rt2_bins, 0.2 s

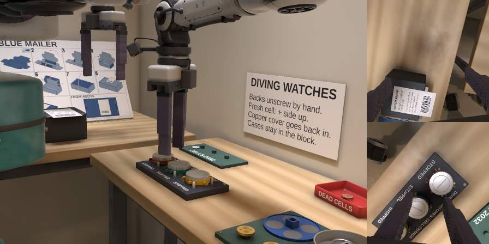R 414 -113 64, 0 0 -100, 97 25 0, 53. L 526 234 181, 0 0 -100, 0 -100 0, 128. Base. Camera -191 -619 277, 77 61 -20, 62 -78 3

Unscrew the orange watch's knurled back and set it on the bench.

0 134 145 127 128 128 125 149 128 128 128 128 128 128 0 128 128 128
